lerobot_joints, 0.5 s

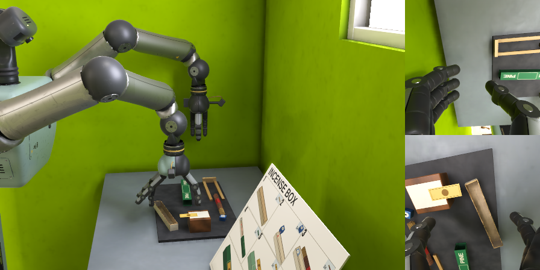R joints 117 12 -117 97 -67 24 -10, 519 -38 77, -1 -1 -100, -100 -6 1, 116, tips 0 -68 145, 23 102 129, 0 66 146, -23 102 129. L joints 131 -16 129 87 66 40 -67, 583 342 172, 0 0 -100, 0 -100 0, 39, tips 0 29 145, 23 -28 147, 0 -28 147, -23 -28 147. Torso joints 592. Base. Camera 613 -1276 637, -1 96 -28, 100 1 0
{"right_j1.pos": 117.4, "right_j2.pos": 11.8, "right_j3.pos": -116.8, "right_j4.pos": 97.1, "right_j5.pos": -66.6, "right_j6.pos": 24.3, "right_j7.pos": -9.6, "right_grip.pos": 92, "right_thumb_x.pos": 0.0, "right_thumb_y.pos": -68.2, "right_thumb_z.pos": 145.1, "right_index_x.pos": 23.0, "right_index_y.pos": 102.5, "right_index_z.pos": 129.3, "right_middle_x.pos": 0.0, "right_middle_y.pos": 65.9, "right_middle_z.pos": 146.5, "right_ring_x.pos": -23.0, "right_ring_y.pos": 102.4, "right_ring_z.pos": 129.4, "left_j1.pos": 130.5, "left_j2.pos": -15.7, "left_j3.pos": 129.0, "left_j4.pos": 87.3, "left_j5.pos": 65.9, "left_j6.pos": 39.7, "left_j7.pos": -66.7, "left_grip.pos": 31, "left_thumb_x.pos": 0.0, "left_thumb_y.pos": 29.4, "left_thumb_z.pos": 145.0, "left_index_x.pos": 23.0, "left_index_y.pos": -27.6, "left_index_z.pos": 146.8, "left_middle_x.pos": 0.0, "left_middle_y.pos": -27.6, "left_middle_z.pos": 146.8, "left_ring_x.pos": -23.0, "left_ring_y.pos": -27.6, "left_ring_z.pos": 146.8, "t1.pos": 592.4, "forward.pos": 0.0, "left.pos": 0.0, "turn_left.pos": 0.0}

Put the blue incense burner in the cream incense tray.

{"right_j1.pos": 113.1, "right_j2.pos": 0.3, "right_j3.pos": -122.0, "right_j4.pos": 65.7, "right_j5.pos": -70.6, "right_j6.pos": 33.7, "right_j7.pos": -12.0, "right_grip.pos": 67, "right_thumb_x.pos": 0.0, "right_thumb_y.pos": -54.3, "right_thumb_z.pos": 144.9, "right_index_x.pos": 23.0, "right_index_y.pos": 102.8, "right_index_z.pos": 128.9, "right_middle_x.pos": 0.0, "right_middle_y.pos": 45.4, "right_middle_z.pos": 146.6, "right_ring_x.pos": -23.0, "right_ring_y.pos": 102.8, "right_ring_z.pos": 129.0, "left_j1.pos": 130.6, "left_j2.pos": -15.7, "left_j3.pos": 128.9, "left_j4.pos": 87.4, "left_j5.pos": 65.9, "left_j6.pos": 39.7, "left_j7.pos": -66.7, "left_grip.pos": 31, "left_thumb_x.pos": 0.0, "left_thumb_y.pos": 29.4, "left_thumb_z.pos": 145.0, "left_index_x.pos": 23.0, "left_index_y.pos": -27.7, "left_index_z.pos": 146.7, "left_middle_x.pos": 0.0, "left_middle_y.pos": -27.7, "left_middle_z.pos": 146.7, "left_ring_x.pos": -23.0, "left_ring_y.pos": -27.7, "left_ring_z.pos": 146.7, "t1.pos": 592.3, "forward.pos": 0.0, "left.pos": 0.0, "turn_left.pos": 0.0}
